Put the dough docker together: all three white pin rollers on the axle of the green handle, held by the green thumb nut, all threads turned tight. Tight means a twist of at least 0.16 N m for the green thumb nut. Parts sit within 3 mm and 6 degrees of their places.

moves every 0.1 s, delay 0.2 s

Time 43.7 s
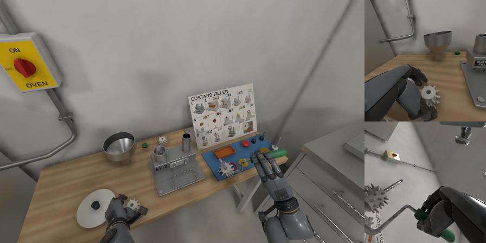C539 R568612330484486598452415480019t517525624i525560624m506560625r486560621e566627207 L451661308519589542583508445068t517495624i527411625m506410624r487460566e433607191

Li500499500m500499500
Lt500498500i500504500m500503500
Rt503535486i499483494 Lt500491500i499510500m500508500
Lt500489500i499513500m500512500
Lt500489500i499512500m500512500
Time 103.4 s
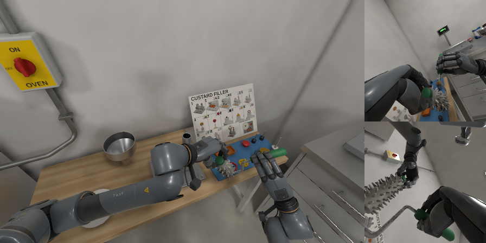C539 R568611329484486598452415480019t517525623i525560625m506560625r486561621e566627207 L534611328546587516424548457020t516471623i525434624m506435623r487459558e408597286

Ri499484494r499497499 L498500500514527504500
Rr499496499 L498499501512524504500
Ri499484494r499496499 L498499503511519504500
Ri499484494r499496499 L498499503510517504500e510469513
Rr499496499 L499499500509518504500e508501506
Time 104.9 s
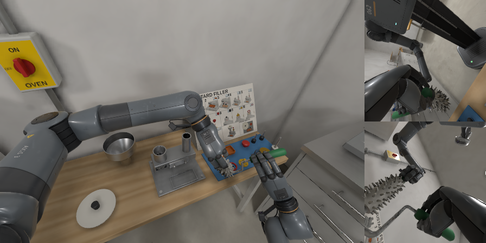C539 R568612329484486598452415480019t517525623i525560625m506560625r486561621e566627206 L533611329547587516491486599021t517471623i525433624m506434624r486457556e431563316

Rr499496499 Lt500501500i500499500
Rr499497499 L498500499498495499500t500501500i500498500m500498500
Rr499497499 L498500499489478496500t500501500i500497500m500498500
Rr499496499 L499500499479461493500t501506500i501494500m500494500r500501502e468511488
Rr499496499 L498500499475453491500t501507500i500496500m500493500r500502506
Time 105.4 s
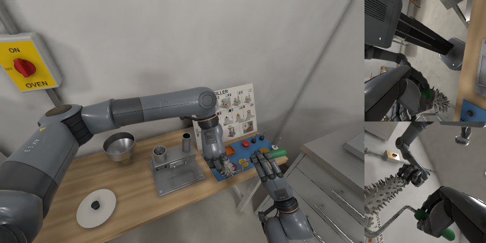C539 R568612330484486598452415480019t517525623i525560625m506560625r486561621e566627206 L533611329547587516500481598026t516474623i526431624m506432624r486457556e430564315

Rr499496499 L498500499474451490500t501505500m500496500r500502508e459508480
Rr499496499 L499500499473451490500r500502506
Rr499496499 L500500498475454491500m500501500r500501505
Rr499496499 L501500498481465493500r500500503e476487487
Rr499496498 L501499498487476495500
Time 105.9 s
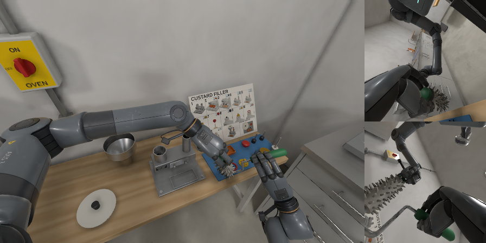C539 R568611330484486598452415480019t517525623i525560625m506560625r486561621e566627207 L533611329546587516426527562038t517480623i526427624m506425624r487460564e411566305

Rr499496498 L500499500490481496500e491483496
Rr499496499 L500500499491482496500
Rr499497499 L500499498491483496500e492514491
Rr499497499 L501499495490483495500e490546482
Rr499496499 L500500498489479495500e493565474
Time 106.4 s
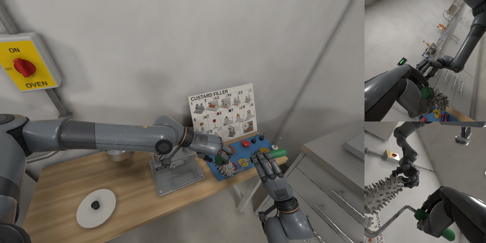C539 R568612330484486598452415480019t517525623i525560625m506560625r486561621e566627206 L533611329546587516412543518038t517480623i526427624m506426624r487460566e405562302

Rr499496499 L500500500488476496500
Rr499496499 L500500501488476496500
Rr499496498 L501499500485471494500
Rr499496498 L501499500480461493500
Rr499496499 L500499500476453492500
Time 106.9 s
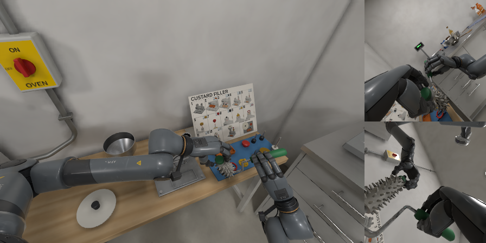C539 R568611330484486598452415480019t517525623i525560625m506560625r486561621e566627207 L533611328546587516417549473038t517480623i526427624m506426624r487460566e407595287

Rr499497499 L500499500475451491500e559560456
Rr499497499 L501499501475451491500
Rr499496499 L502500501474451492500e570529477
Rr499496499 L501500500480462494500
Rr499496499 L501499499490481497500
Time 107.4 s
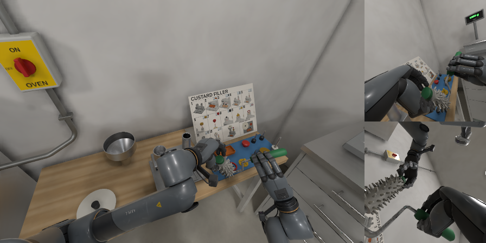C539 R568611330484486598452415480019t517525623i525560625m506560625r486561621e566627207 L533611329547587516480528406038t517480623i526427624m506426624r487460566e437623267

Rr499496499
Rr499496499 L499500499
Rr499496498
Rr499496498 L501500499500500501500t500495500i500505500m500504500
Rr499496499 L502500499t500490500i499510500m500510500
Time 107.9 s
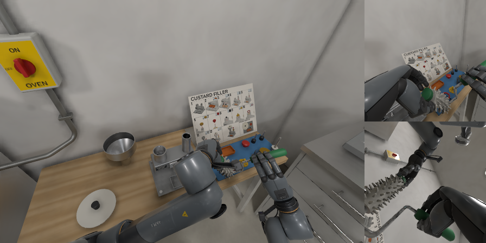C539 R568612330484486598452415480019t517525623i525560625m506560625r486561621e566627207 L534611328547587516506515401038t517480623i526427624m506426624r487460566e445625265

Rr499497499 L502499499t500496500i500504500m500504500
Rr499497499 L501499499501500500500t500497500i500505500m500504500
Rr499496499 L500500500t500501500i500501500m500499500
Rr499496499 Lt501489498i499507499m500506499r500500499
Rr499496499 Lt502478493i499511496m500510496r500500497
